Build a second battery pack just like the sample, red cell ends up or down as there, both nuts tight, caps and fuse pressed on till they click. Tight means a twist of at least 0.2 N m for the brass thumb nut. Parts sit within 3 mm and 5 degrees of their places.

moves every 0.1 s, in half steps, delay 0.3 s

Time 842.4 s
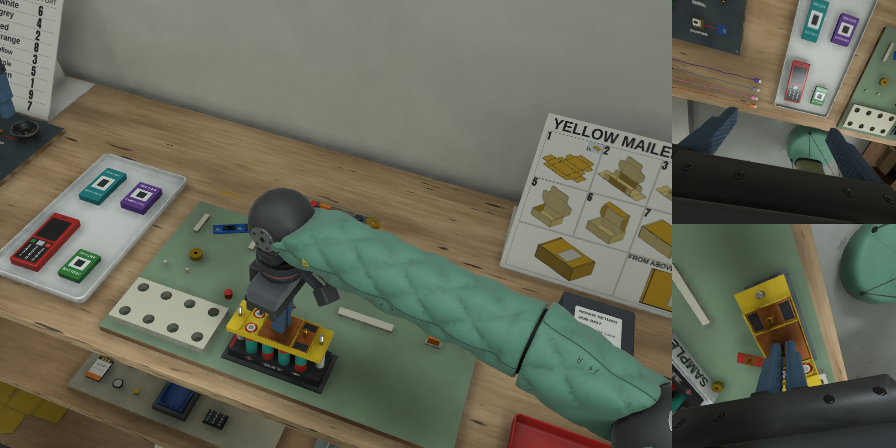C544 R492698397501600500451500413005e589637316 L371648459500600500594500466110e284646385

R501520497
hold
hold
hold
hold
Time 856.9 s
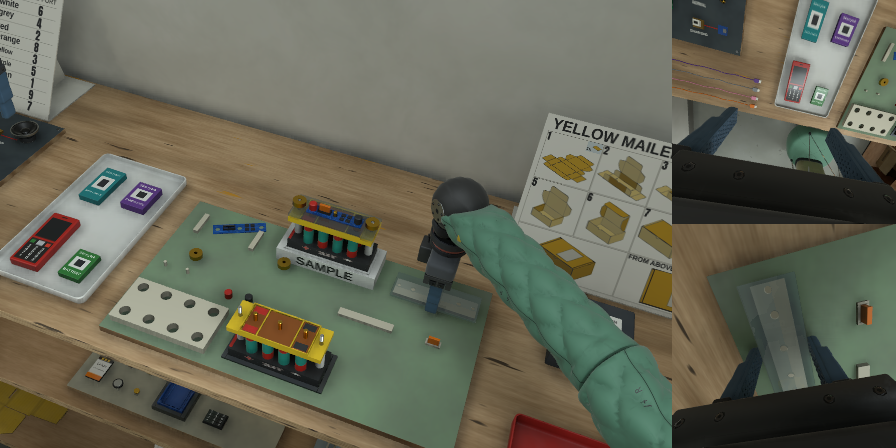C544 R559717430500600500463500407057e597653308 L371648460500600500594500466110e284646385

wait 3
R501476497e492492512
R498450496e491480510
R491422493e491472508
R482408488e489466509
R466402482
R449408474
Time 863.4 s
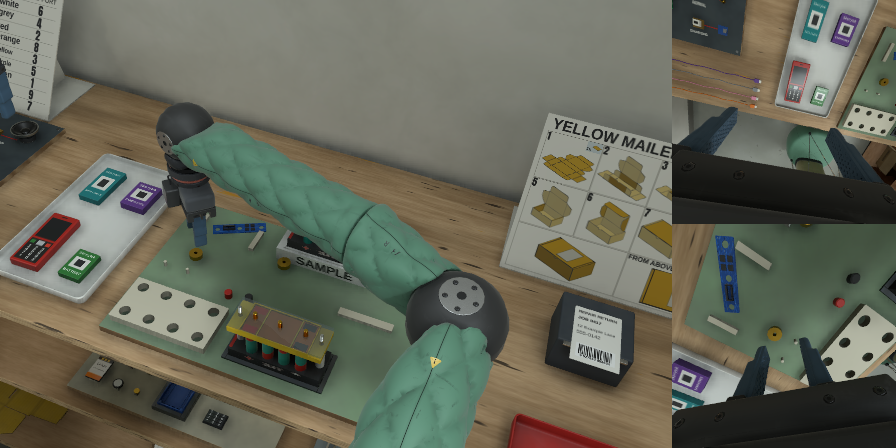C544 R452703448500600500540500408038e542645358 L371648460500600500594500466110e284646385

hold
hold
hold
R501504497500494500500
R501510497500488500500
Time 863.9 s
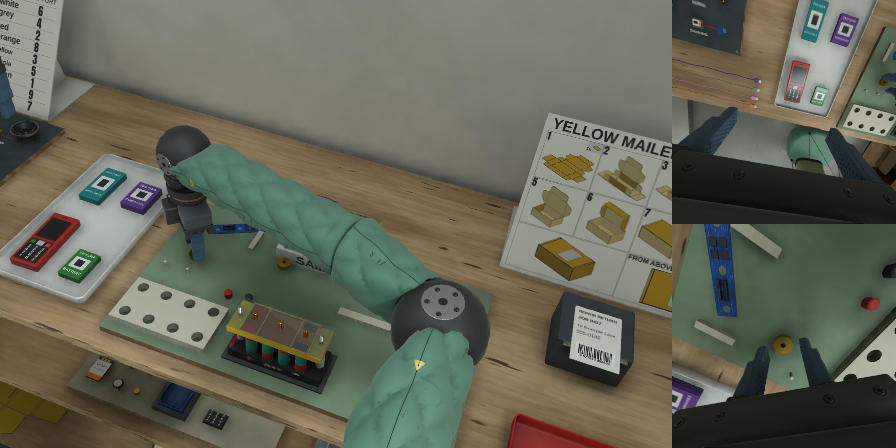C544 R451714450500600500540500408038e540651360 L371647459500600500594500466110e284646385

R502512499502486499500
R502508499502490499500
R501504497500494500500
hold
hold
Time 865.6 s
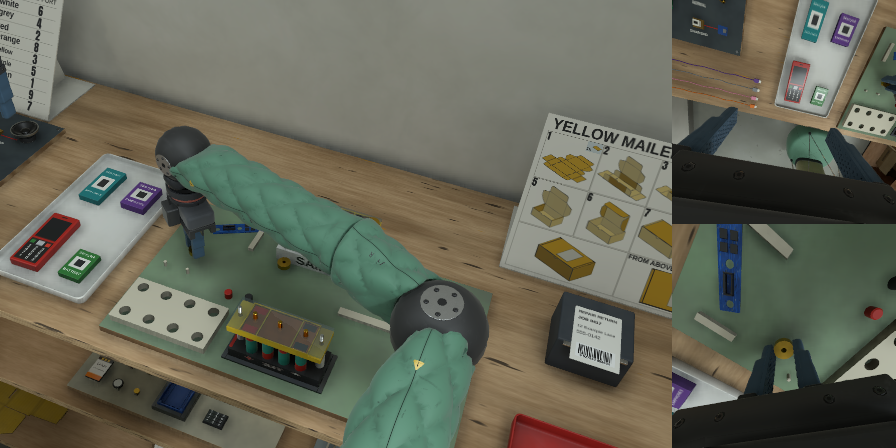C544 R451713450500600500549500413022e540651360 L371648460500600500594500466110e284646385

R523414457
R528420444
R537440429498502501500
R543458418498504501500
R546478415500504500500
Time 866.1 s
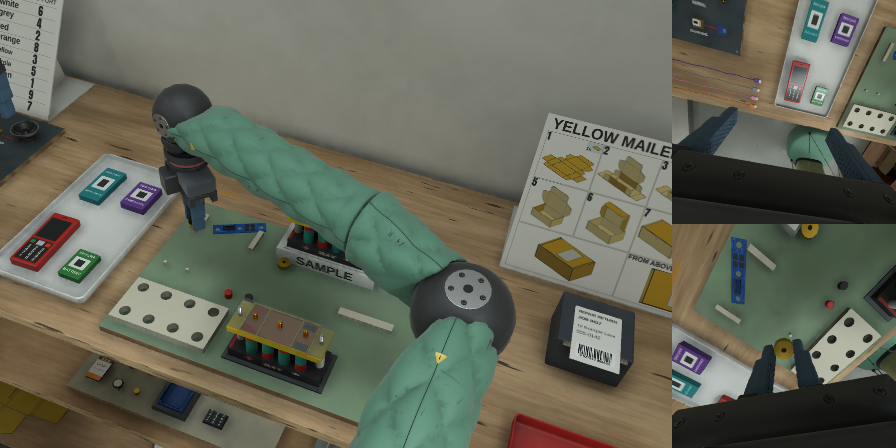C544 R454690444500600500549500413022e545638355 L371648459500600500594500466110e284646385

R547490412500504500500
R546498410498504501500e559502455
R546502410
R541506419497502499500
R539512429
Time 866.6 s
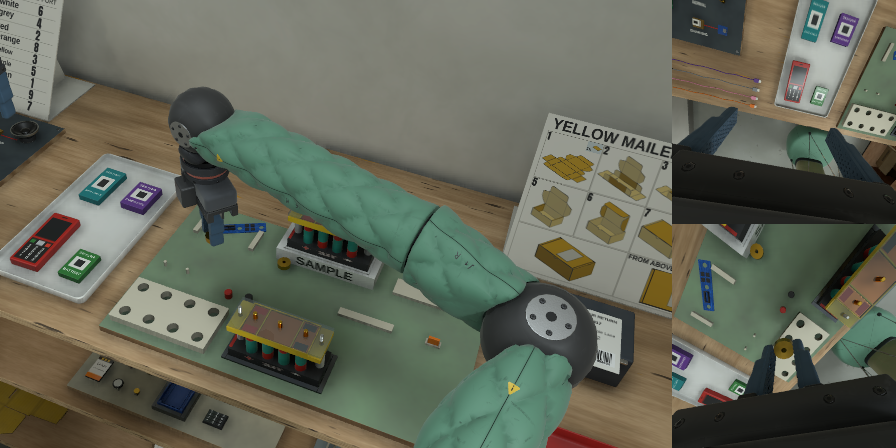C544 R465680424500600501546501411022e562633342 L371647459500600500594500466110e284646385

R525516452
R513520475
R504514489500500500500
hold
R503498497
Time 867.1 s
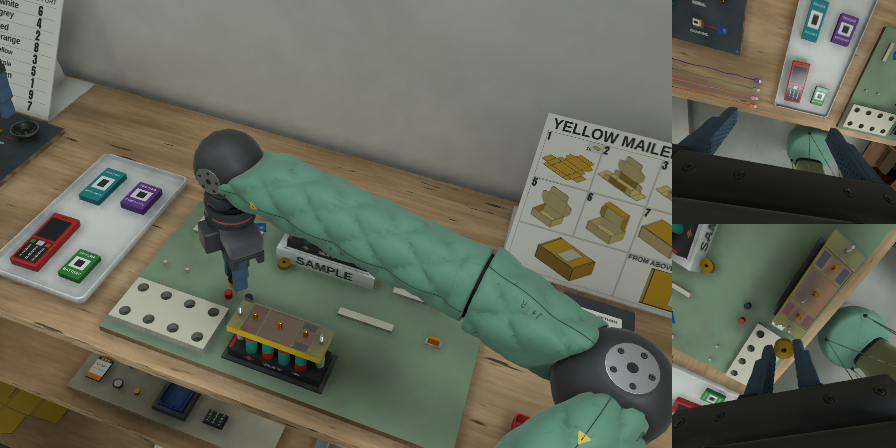C544 R475683404500600500545500411022e577634330 L371647459500600500594500466110e284646385

hold
hold
hold
R499510498
R499524498
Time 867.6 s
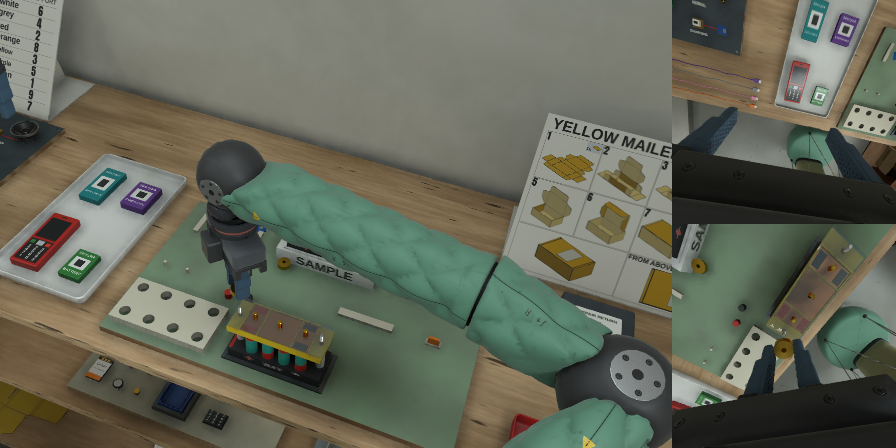C544 R476685403501600500545500411022e578635329 L371648460500600500594500466110e284646385

R501530497
R503526497
R501518497
R501512497
R501508497
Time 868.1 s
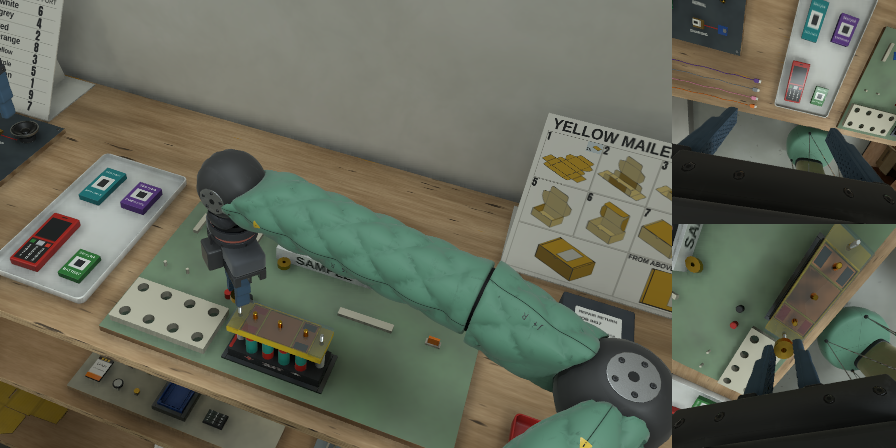C544 R475690403501600500545500411022e578637330 L371648460500600500594500466110e284646385

R501508497
R501508497e496506506
R501508497
hold
hold
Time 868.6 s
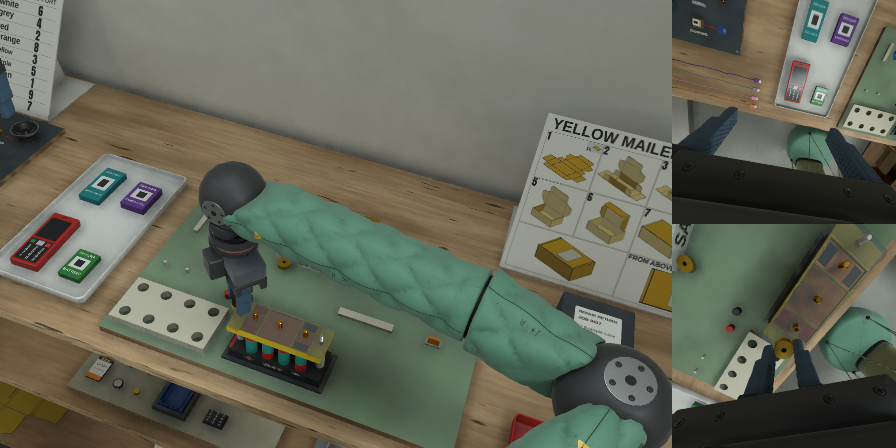C544 R476694403501600500545500411022e578640330 L371648459500600500594500466110e284646385

hold
R501498497500546500504
R501498497500594500500
R501498497500610500500e493484503
R501498497500610500500
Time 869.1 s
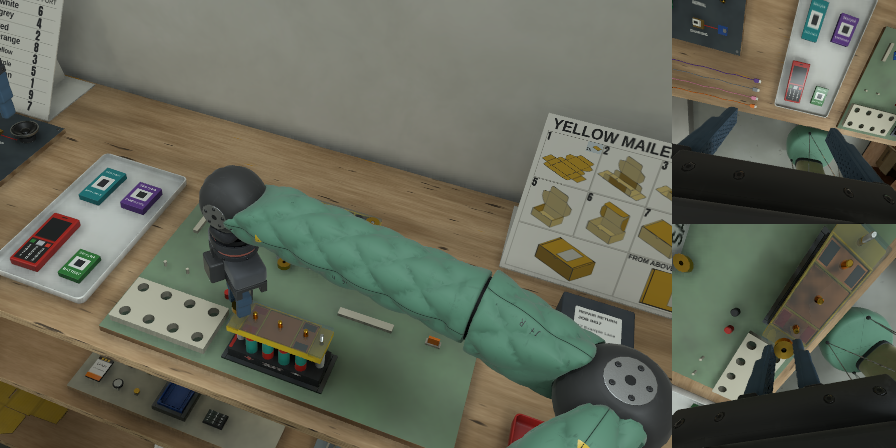C544 R476695403500600500541500409022e578640330 L371648459500600500594500466110e284646385

R501498497502612499500
R501498497500612500500e491484504
R501498497500610500500
R501498497500602500500
R501498497500566500500
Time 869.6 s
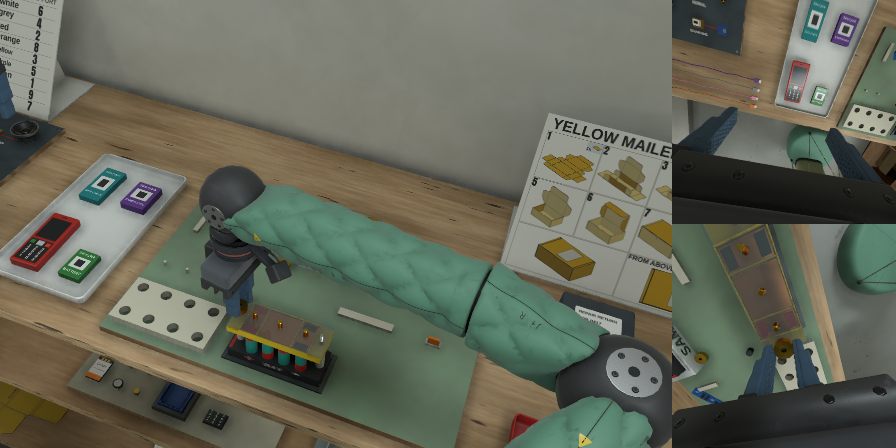C544 R476695403500600500443500418022e578635329 L371648460500600500594500466110e284646385

R501498497500518500515
R501498497500458500508e495510509
R501498497500412500500
R501498497500392500500
R501498497500388500500e502530510
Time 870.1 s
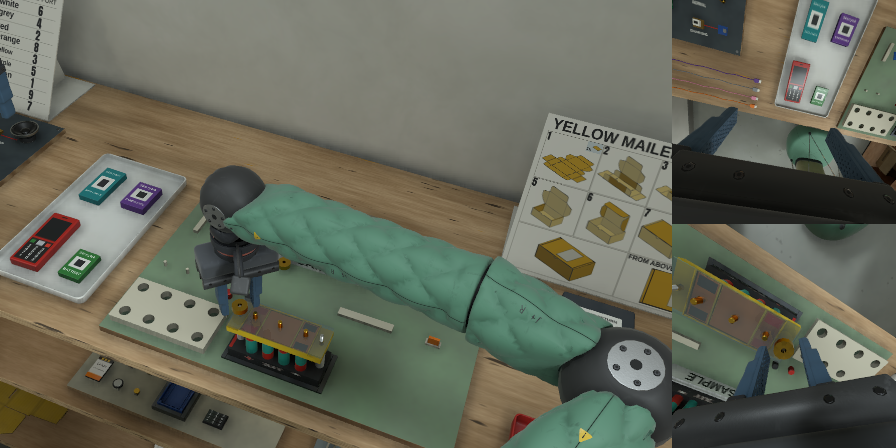C544 R476695403500600499409500458037e577631328 L371648460500600500594500466110e284646385

R501498497501390502500
R500498496500388500500
R501500497500388500500e497530512
R499498498500396500500
R501500497500436500500
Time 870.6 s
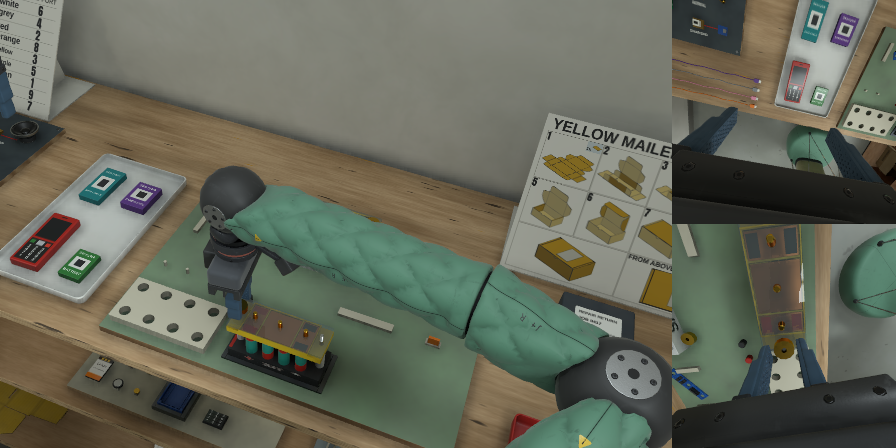C544 R476696403500600500486500401030e578636329 L371648459500600500594500466110e284646385

R501498497500482500487
R501496497500542500500
R501496497500588500500e494486502
R501498497500608500500
R501498497500614500500
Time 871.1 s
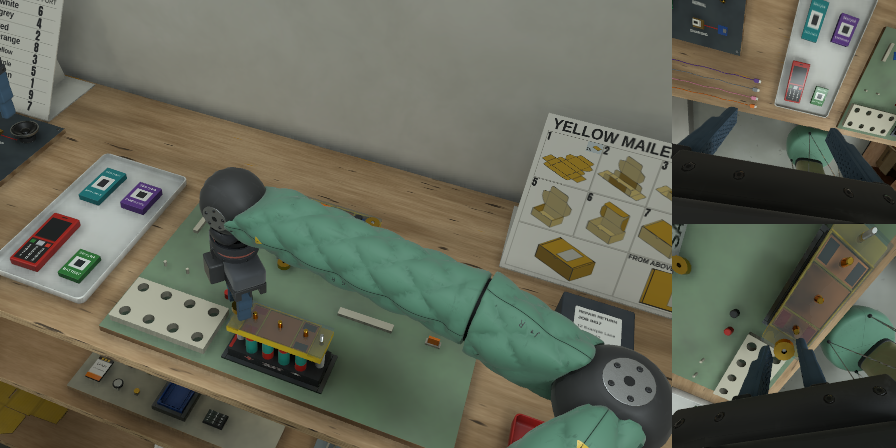C544 R476696403500600500539500408029e578640330 L371648460500600500594500466110e284646385

R501498497502612499493e493484503
R501498497502612499504
R501498497500614500500e491482504
R501498497500606500500
R501498497502564499500
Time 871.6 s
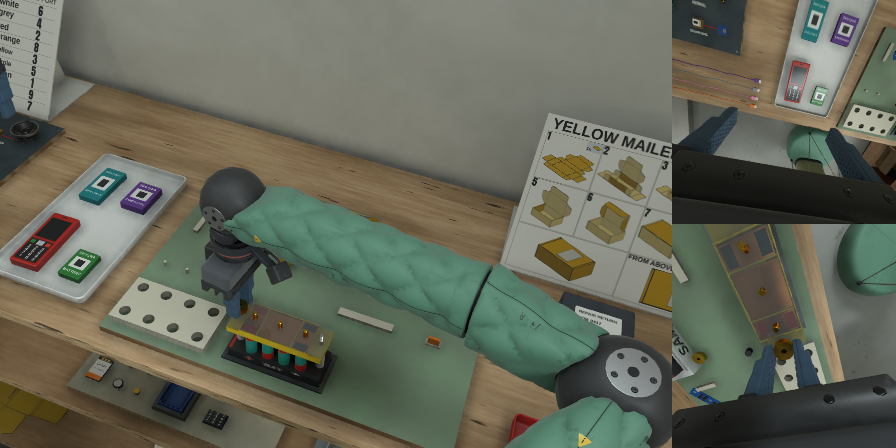C544 R476696403500600500444500417022e578635329 L371648460500600500594500466110e284646385

R501498497500514500514
R501498497500458500508
R501496497500412500500e498522510
R501498497500392500500
R501496497500388500500
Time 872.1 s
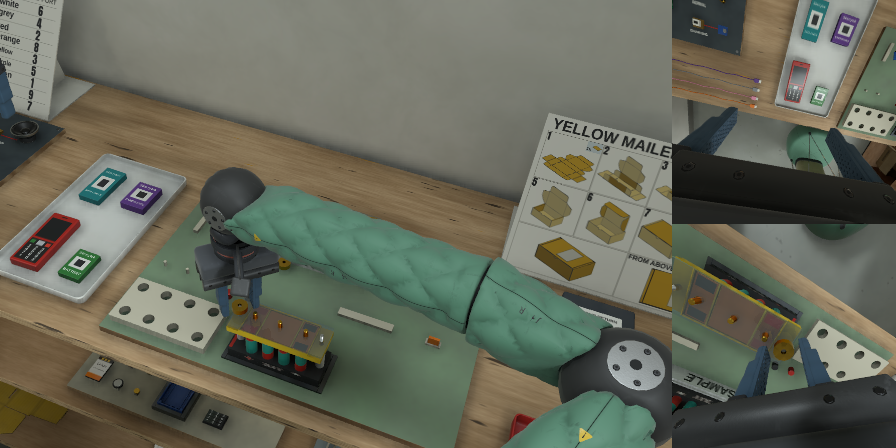C544 R476696403500600499409500459036e577631328 L371648459500600500594500466110e284646385

R501496497500388500500e498528512
R501498497500390500500
R501498497500388500500
R501498497500394500500e498526510
R501498497500434500500
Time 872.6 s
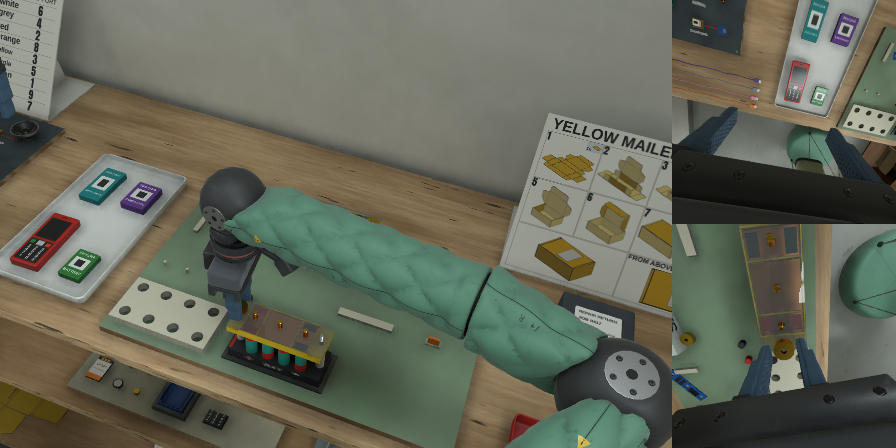C544 R476696403500600500485500401030e578637329 L371648460500600500594500466110e284646385

R501496497500484500487
R501496497500542500500
R501496497501588502500e492492506
R501498497501610502500
R501498497500614500500e491482504
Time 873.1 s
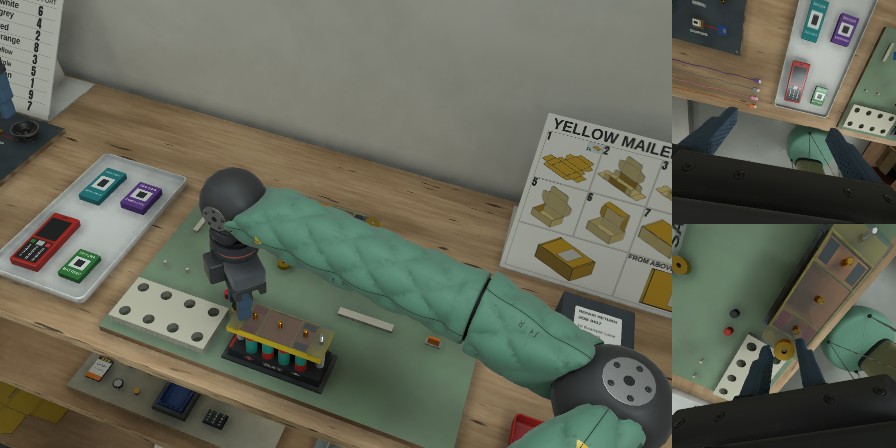C544 R476696403501600500540500408023e578640330 L371648460500600500594500466110e284646385

R501498497500612500493
R501498497502610499504
R501498497502612499500e489482505
R501498497500602500500
R501498497500564500500
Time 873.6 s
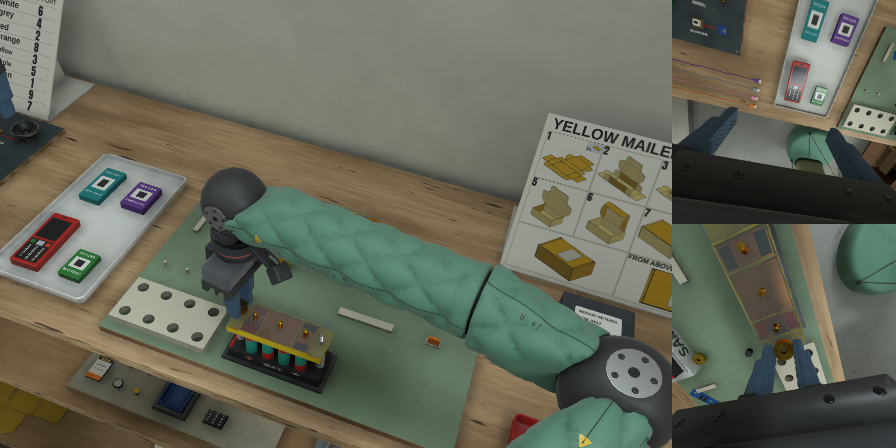C544 R476696403500600500443500418022e578635329 L371648459500600500594500466110e284646385

R501498497500518500514
R501498497500458500508
R501496497500412500500e497522512
R501496497500392500500
R501496497500388500500
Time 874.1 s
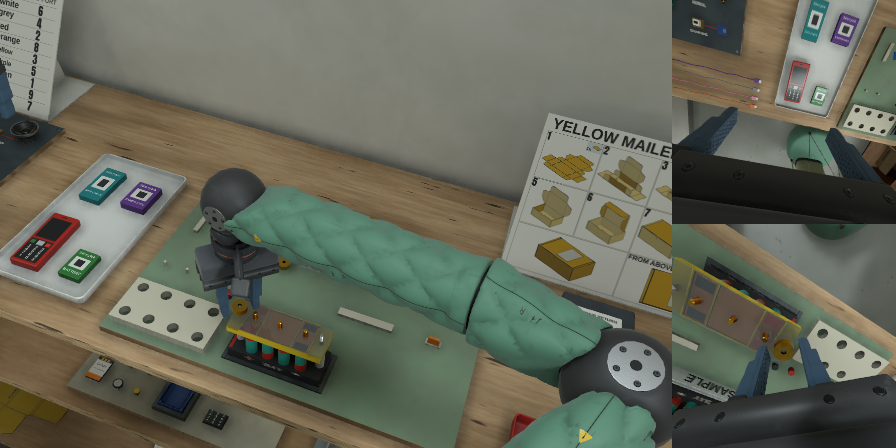C544 R476696403500600500409500459036e577631328 L371648460500600500594500466110e284646385

R501498497500388500500e497530512
R501498497500386500500
R501496497500388500500
R501498497500396500500e498524510
R501498497501436502500
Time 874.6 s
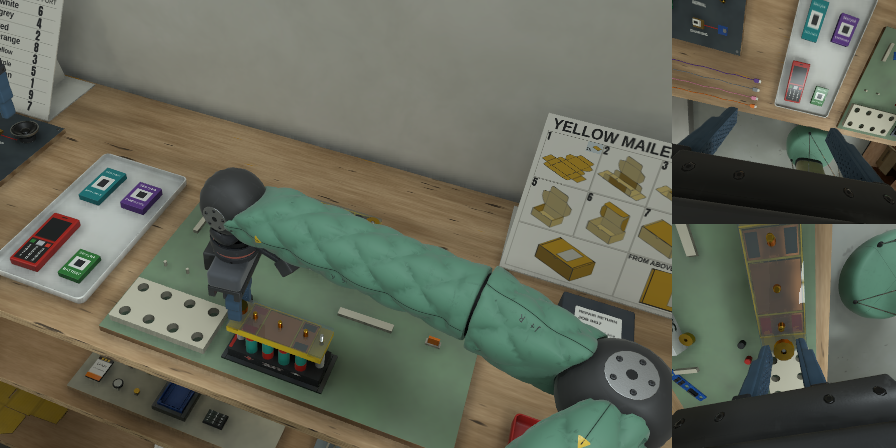C544 R476696403500600500486500401030e578637329 L371648460500600500594500466110e284646385

R501496497500484500487
R501498497500542500500
R499498498500588500500
R501498497500608500500e493484503
R501498497500612500500
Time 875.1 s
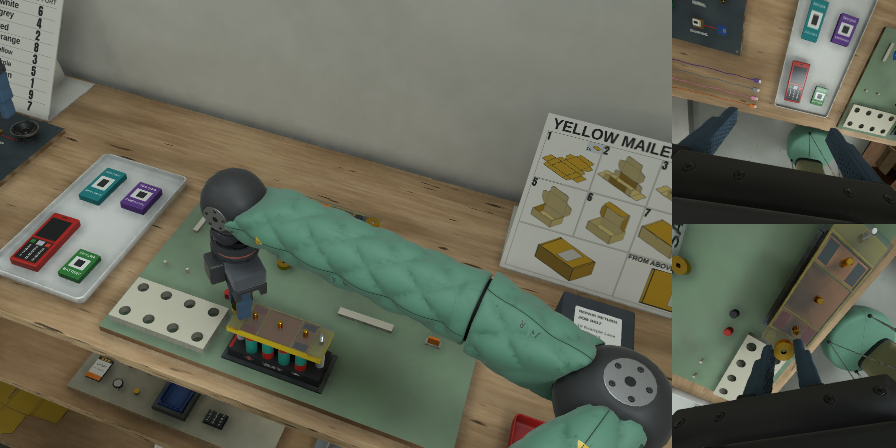C544 R476696403500600500539500408023e579640330 L371648459500600500594500466110e284646385

R501498497502612499493
R501498497502612499504e491484504
R501498497500610500500
R501498497500602500500
R501498497502566499500
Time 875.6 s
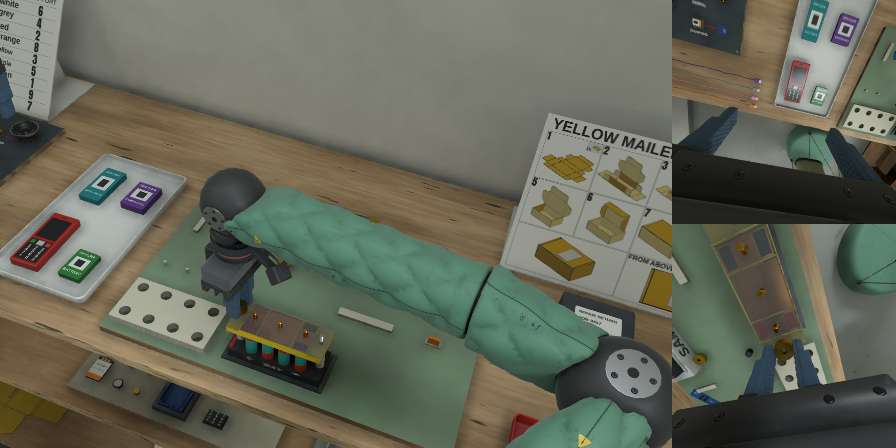C544 R476696403500600500443500418022e578636329 L371648460500600500594500466110e284646385

R501498497502518499515
R501498497500458500508e495510509
R501496497500412500500
R501496497500392500500
R501498497500388500500e498530512
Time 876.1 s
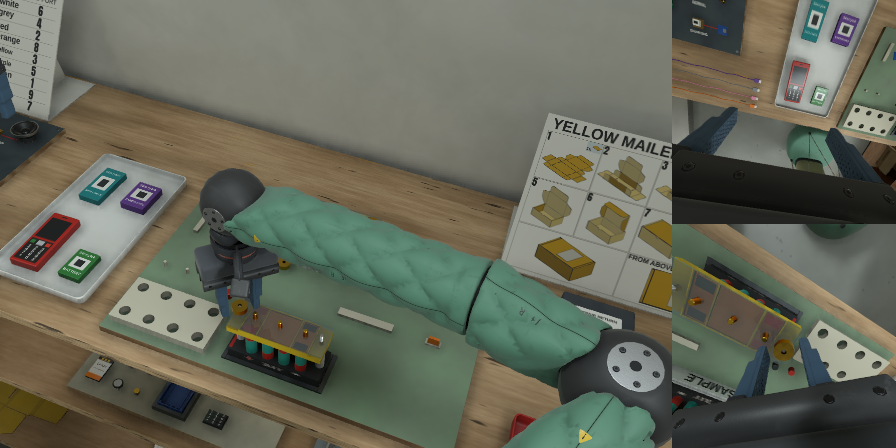C544 R476696403500600500409500459037e577632328 L371648460500600500594500466110e284646385

R501498497500388500500
R501498497500390500500
R501496497500390500500e500526509
R501496497500396500500
R499498498500436500500
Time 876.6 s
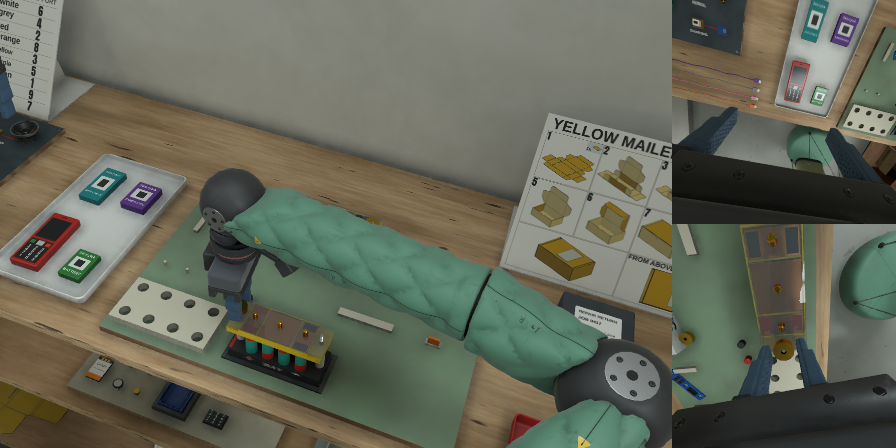C544 R476696403500600500486500401030e578637329 L371648460500600500594500466110e284646385

R499498498500476500500
R501496497500496500500
hold
R501498497500508500487
R501498497500546500500
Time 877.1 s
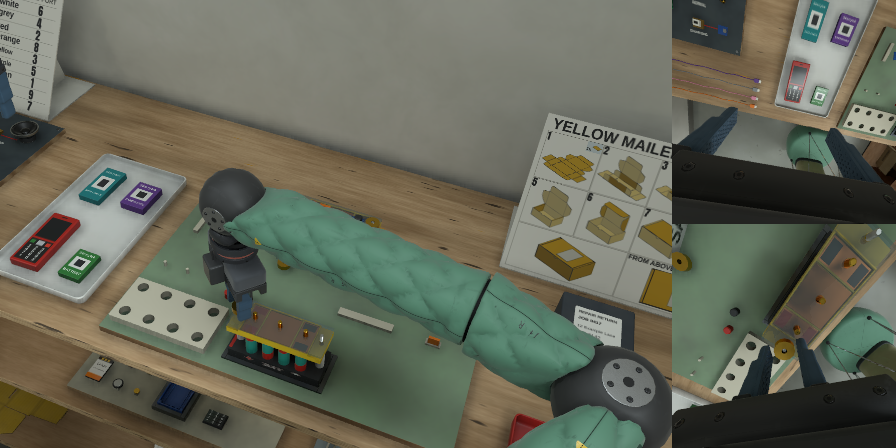C544 R475696403500600500545500411030e578641330 L371648460500600500594500466110e284646385

R501498497500588500500e492488506
R501496497500608500500
R501496497500612500500
R501496497500612500493e493484503
R501496497502612499504
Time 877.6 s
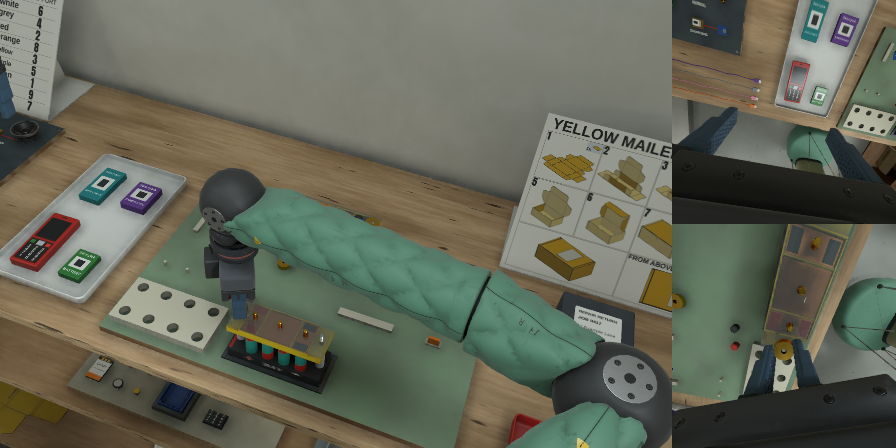C544 R476696403500600500503500400022e578639330 L371648460500600500594500466110e284646385

R501496497502610499500
R501496497500602500500e491484504
R501496497500564500500
R501496497502516499515
R501496497500458500508
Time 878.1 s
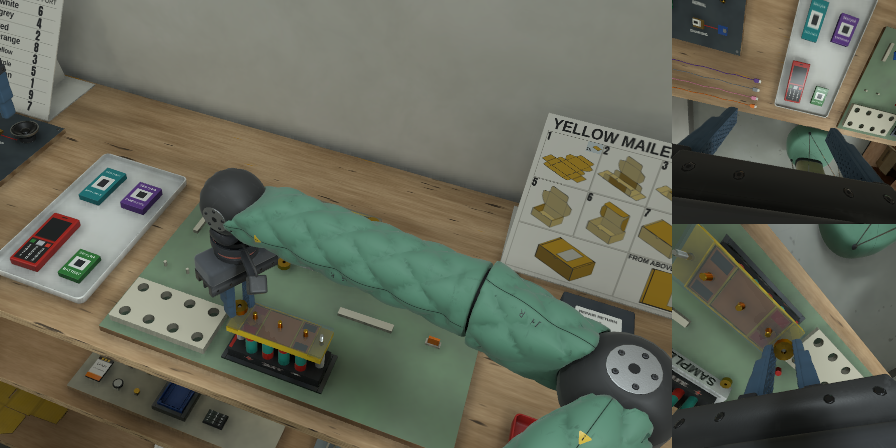C544 R476696403500600500415500447022e578634329 L371648459500600500594500466110e284646385

R501498497500412500500
R501500497500392500500e498530512
R501498497500388500500
R501496497500388500500
R501498497500390500500e500526509
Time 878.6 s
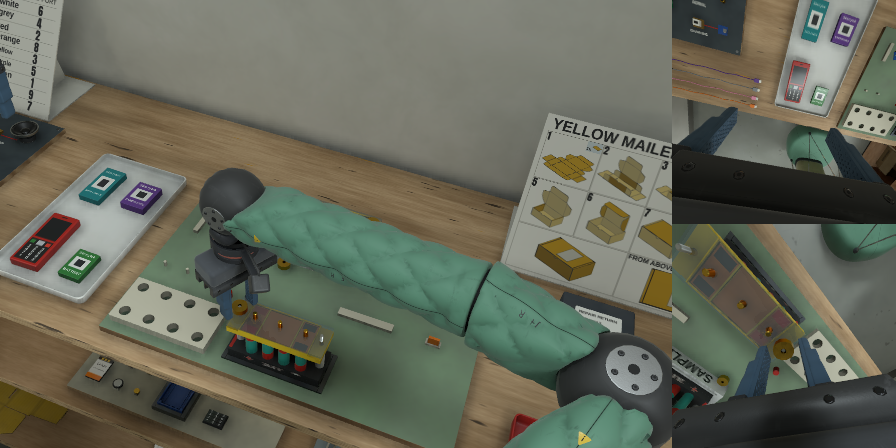C544 R476696403500600500430500428030e578634329 L371648459500600500594500466110e284646385

R501496497500388500500
R501498497500396500500
R501498497500436500500
R501498497500484500487
R501498497500542500500e495494504
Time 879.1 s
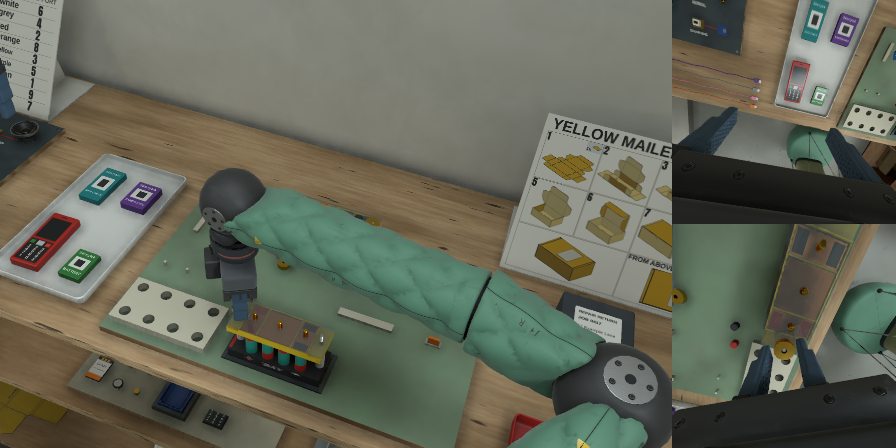C544 R476696403500600500526500403030e578639330 L371648459500600500594500466110e284646385

R501498497500588500500
R501496497500610500500
R501496497500610500500e493484503
R501496497500608500500
R501496497500610500492
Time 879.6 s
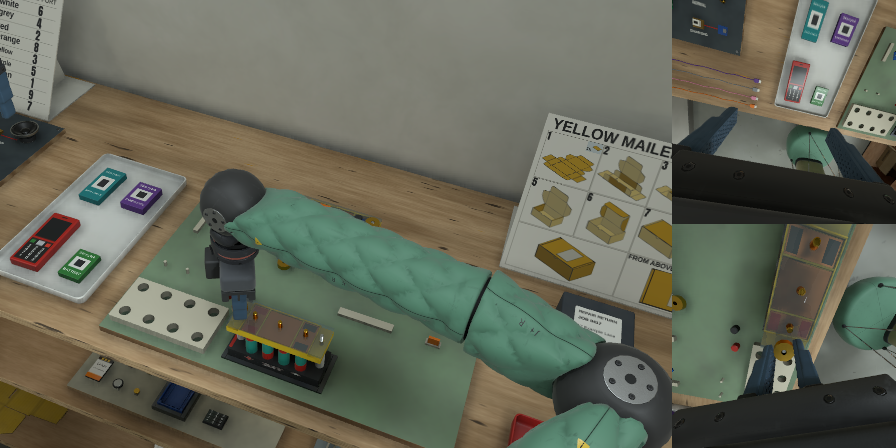C544 R476697403500600500501500400023e578639330 L371648459500600500594500466110e284646385

R501496497502612499500e491482504
R499496498502606499500
R499496498500566500500
R501496497500516500515
R501496497500458500507
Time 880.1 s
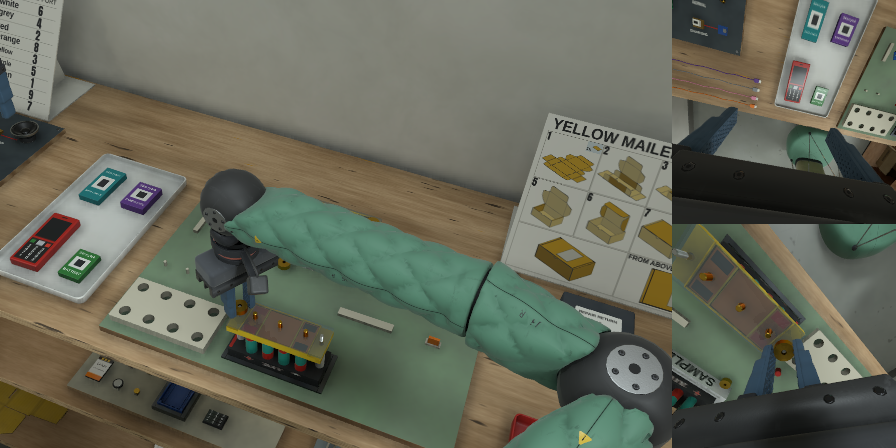C544 R476697403500600500416500446022e578633329 L371648459500600500594500466110e284646385

R501496497500412500500e498522510
R501498497500390500500
R501496497501390502500
R501496497501390502500e501528508
R501498497500388500500
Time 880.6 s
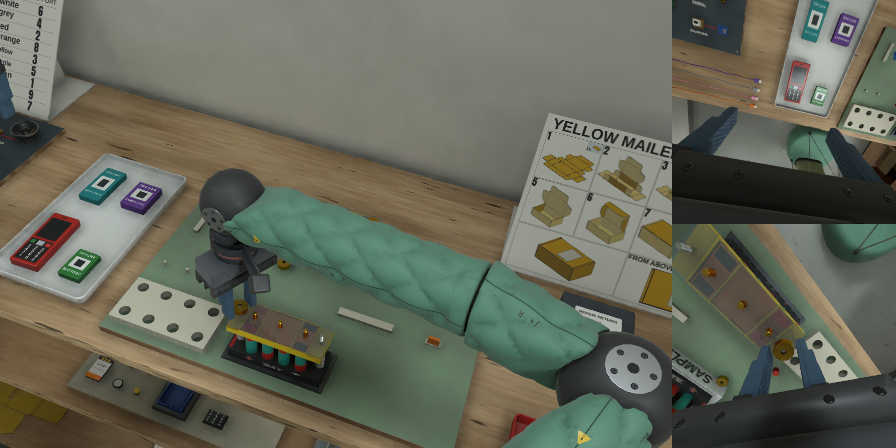C544 R476697403501600500431500428029e577634329 L371648460500600500594500466110e284646385

R501496497500388500500
R501498497500394500500e498526510
R501498497500434500500
R501496497500484500488
R501498497500542500500
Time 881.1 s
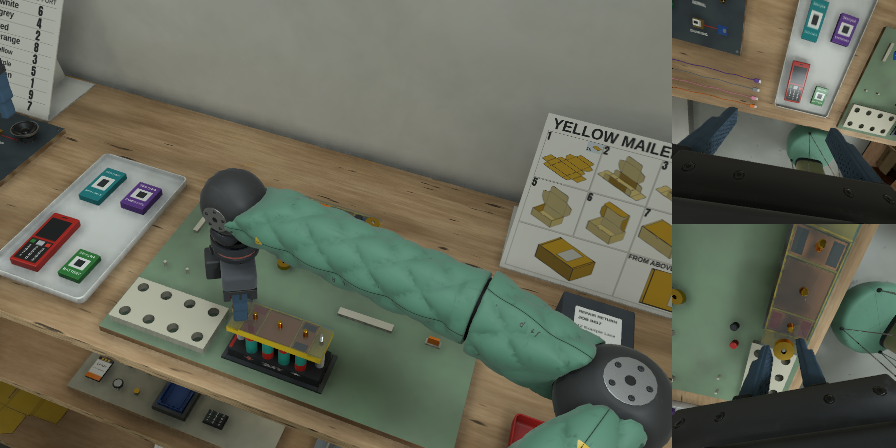C544 R476696403500600500526500404029e578640330 L371648459500600500594500466110e284646385

R501498497500588500500
R499498498500610500500e490486507
R499498498500612500500
R501498497502610499492
R501498497502612499500e491482504
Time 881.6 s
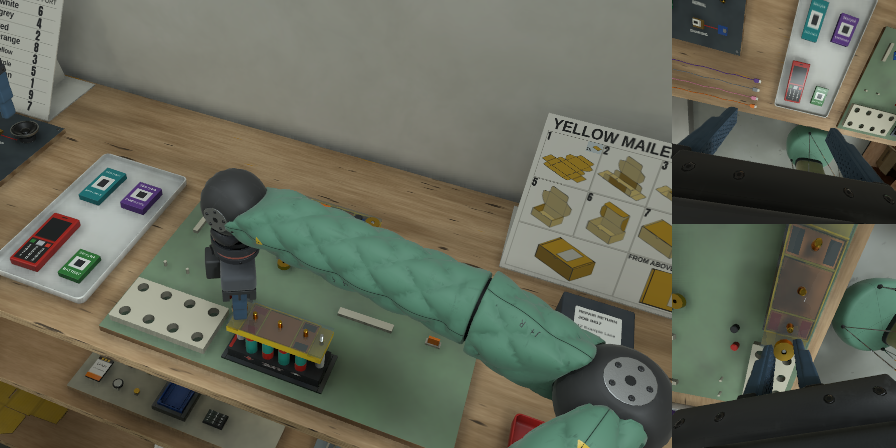C544 R476696403500600500492500400023e578638329 L371648459500600500594500466110e284646385

R501498497500610500500
R501498497500604500500
R501498497500568500500
R499498498500516500514
R499498498500456500507e495510509
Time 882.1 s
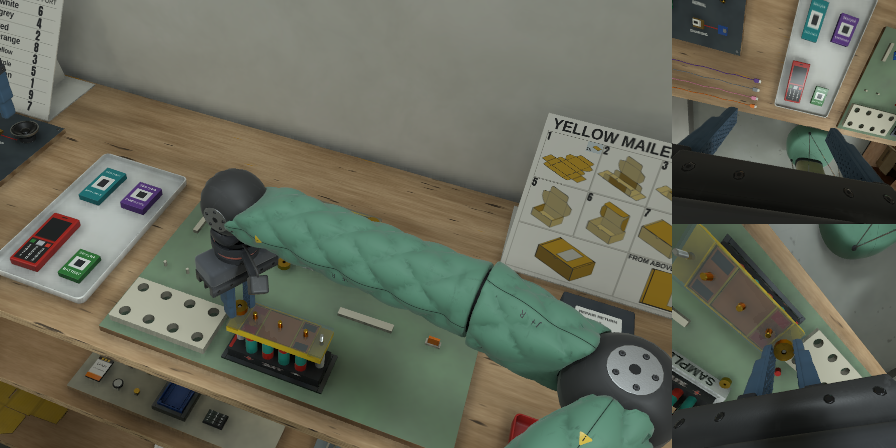C544 R476697403500600500415500447023e578634329 L371648459500600500594500466110e284646385

R499498498500412500500
R501498497500392500500
R503496497500388500500e501526508
R501496497501390502500
R501496497500390500500
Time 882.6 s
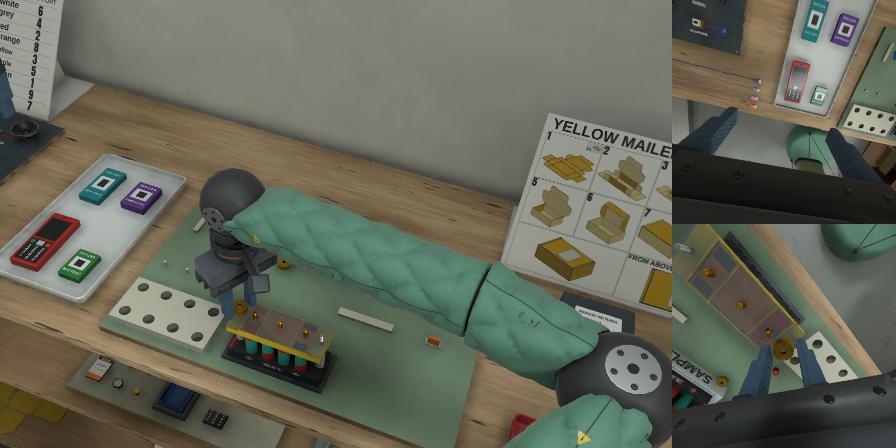C544 R475697403500600499431500428030e577634329 L371648460500600500594500466110e284646385

R501498497500388500500
R501498497500394500500e496524511
R501498497500434500500
R501496497500484500487
R501498497500542500500
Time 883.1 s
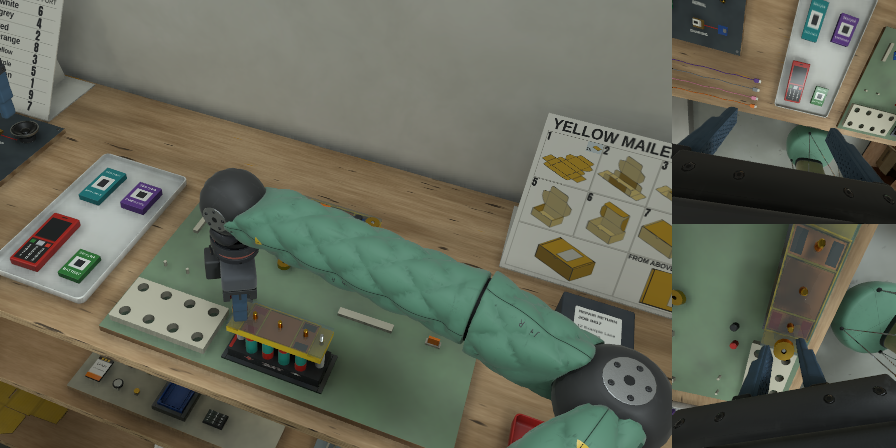C544 R476697403500600500526500404030e578640330 L371648459500600500594500466110e284646385

R501498497500588500500
R501498497502606499500e493484503
R501498497502614499500
R501498497500614500492
R501498497500610500500e493484503
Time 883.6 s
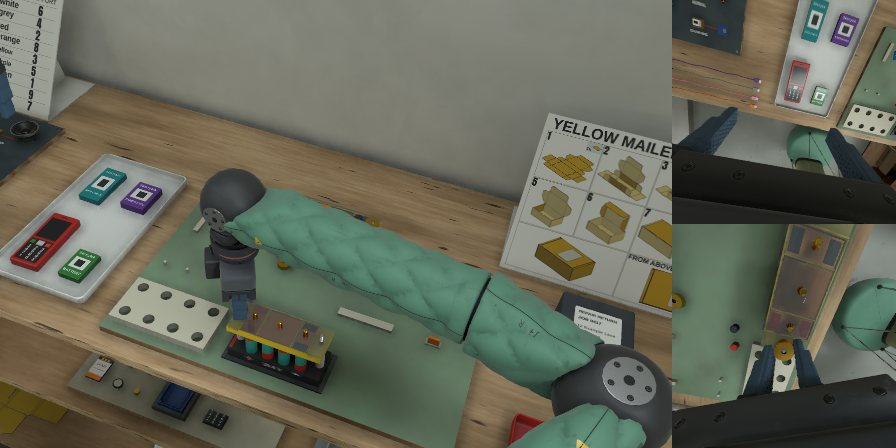C544 R476697403500600500503500400023e578640330 L371648459500600500594500466110e284646385

R501498497500612500500
R501498497500604500500
R501498497500566500500
R501498497500516500514
R501498497500458500506e495510509
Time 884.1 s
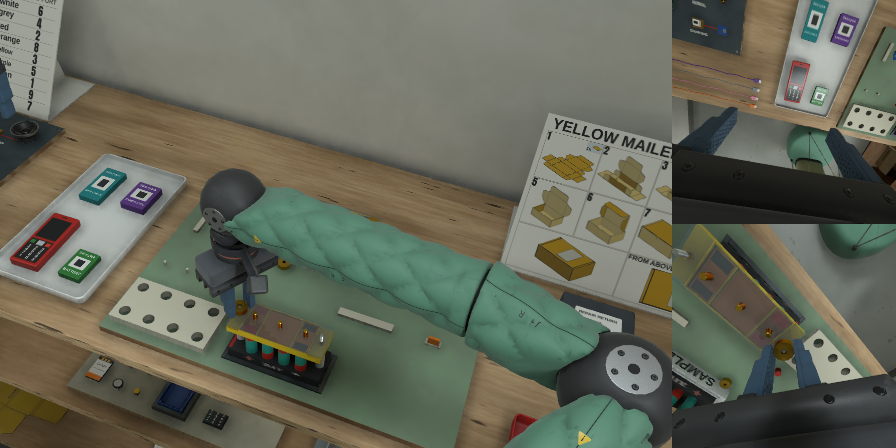C544 R476697403500600500415500447023e577634329 L371648459500600500594500466110e284646385

R501498497500412500500
R501498497500392500500
R501498497500388500500e498530512
R501498497501388502500
R501498497500390500500
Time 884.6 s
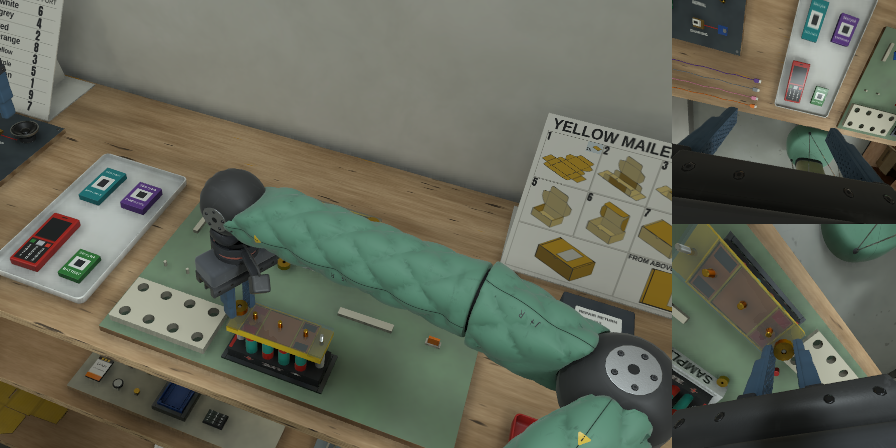C544 R476697403500600500430500428023e577634329 L371648459500600500594500466110e284646385

R501496497500388500500e495526513
R499498498500398500500
R501496497500434500500
R501498497500476500500
hold
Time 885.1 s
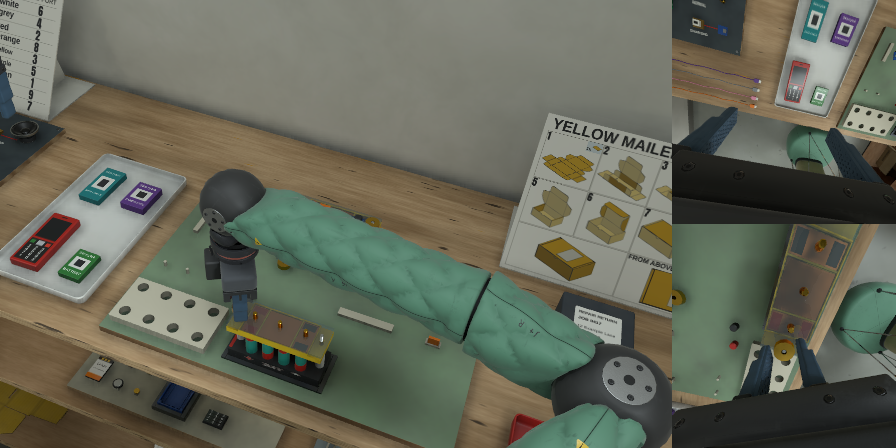C544 R476697403500600500526500404029e578640330 L371647460500600500594500466110e284646385

R501498497
R501496497500508500488
R501496497500546500500e493494505
R501498497500588500500
R501498497500606500500
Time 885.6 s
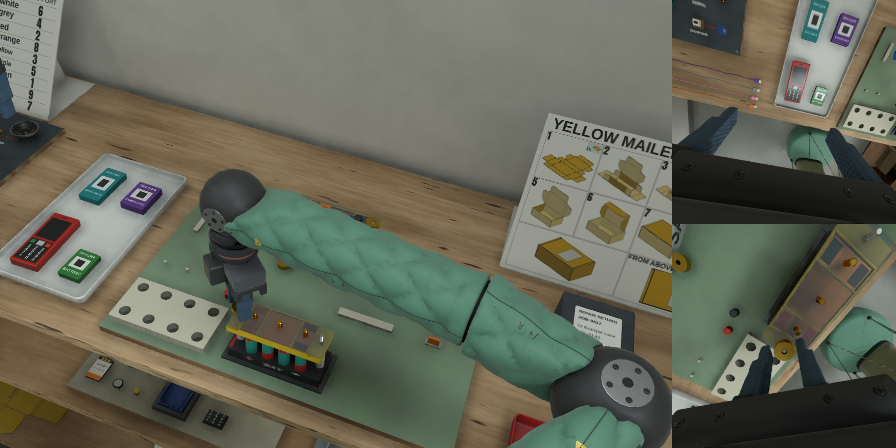C544 R476697403500600500544500410029e579642330 L371648460500600500594500466110e284646385

R501498497501612502500e493486503
R501498497502610499500
R501498497500612500500
R501498497500610500490e491484504
R501498497500602500500
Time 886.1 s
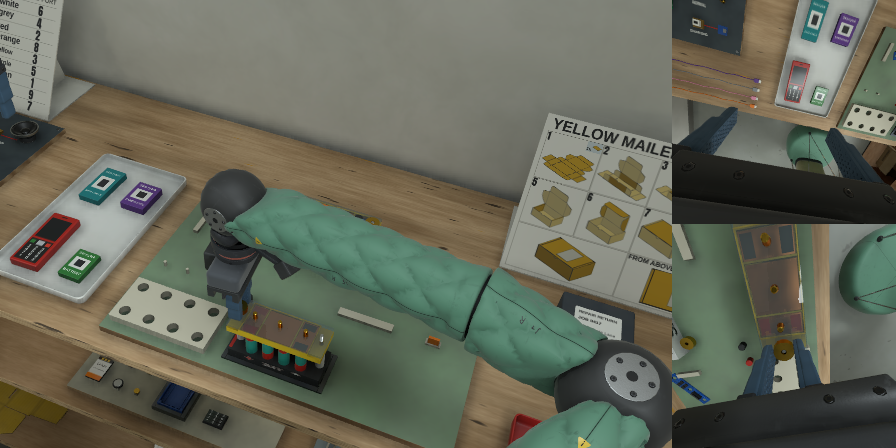C544 R476697403500600500461500408023e578637329 L371648459500600500594500466110e284646385

R501498497500566500500
R501498497500516500514
R501496497500458500506
R501496497500412500500e497524512
R501498497500392500500
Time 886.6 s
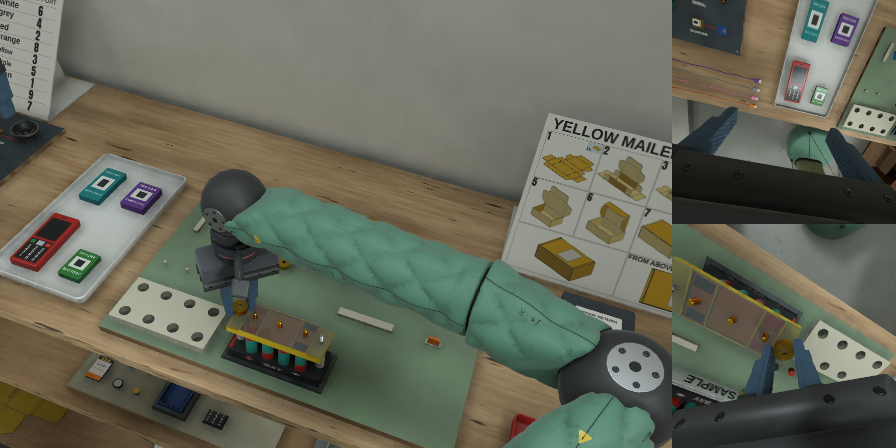C544 R476697403500600500407500464023e577632328 L371648459500600500594500466110e284646385

R501496497500388500500
R501496497500388500500e500526509
R501496497500388500500
R501494497500386500500
R501496497500394500500e498524510
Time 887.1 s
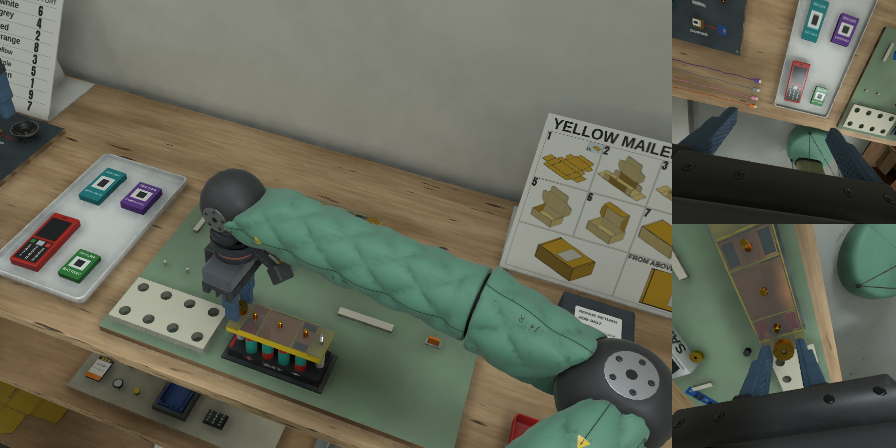C544 R476697403500600500465500406029e578637329 L371648459500600500594500466110e284646385

R501496497500434500500
R501498497500484500488
R501498497500542500500
R501498497500588500500
R501496497501608502500e493486503
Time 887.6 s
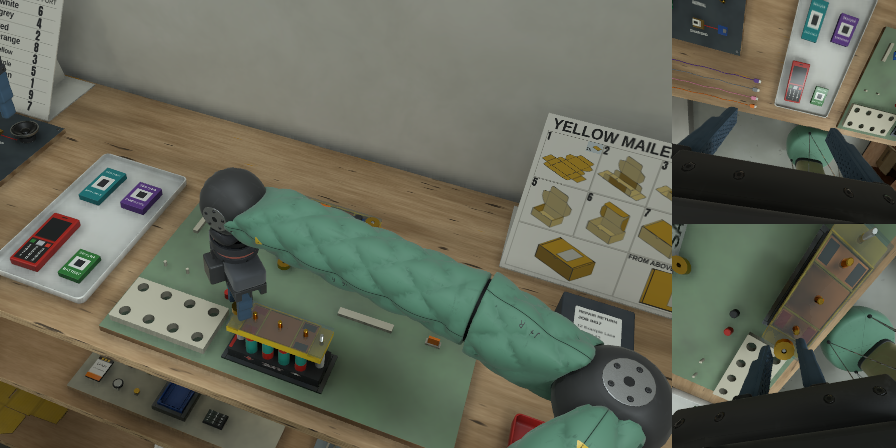C544 R476696403501600500544500410029e579641330 L371648459500600500594500466110e284646385

R501496497502612499500
R501496497502612499500
R501496497500614500490e491484504
R501496497500612500500
R501496497502602499500
